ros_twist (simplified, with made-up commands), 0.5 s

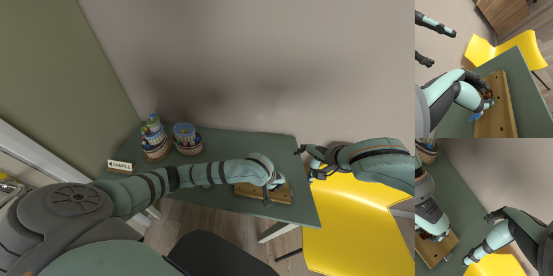R 471 -115 174, 1 0 -100, 90 43 1, 81, tips 13 -11 103, 18 88 105, 3 89 106. L 411 -56 62, 0 0 -100, -70 71 0, 17, tips 13 -25 104, 20 -55 105, 5 -55 105. Base. Head 27 42. Camera 126 37 581, 59 34 -74, 45 -89 -5

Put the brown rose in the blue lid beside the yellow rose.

right_twist: {linear: {x: 0.000, y: 0.000, z: 0.000}, angular: {x: 0.00, y: 0.00, z: 0.00}}
right_gripper: {position: 0.081}
right_thumb: {thumb_x: 0.000, thumb_y: 0.000, thumb_z: 0.000}
right_index: {index_x: 0.000, index_y: 0.000, index_z: 0.000}
right_middle: {middle_x: 0.000, middle_y: 0.000, middle_z: 0.000}
left_twist: {linear: {x: 0.031, y: 0.130, z: 0.073}, angular: {x: -0.01, y: 0.00, z: 0.36}}
left_gripper: {position: 0.002}
left_thumb: {thumb_x: 0.000, thumb_y: 0.000, thumb_z: 0.000}
left_index: {index_x: 0.000, index_y: 0.000, index_z: 0.000}
left_middle: {middle_x: 0.000, middle_y: 0.000, middle_z: 0.000}
cmd_vel: {linear: {x: 0.000, y: 0.000}, angular: {z: 0.000}}
head: {pan: 0.00, tilt: 0.00}
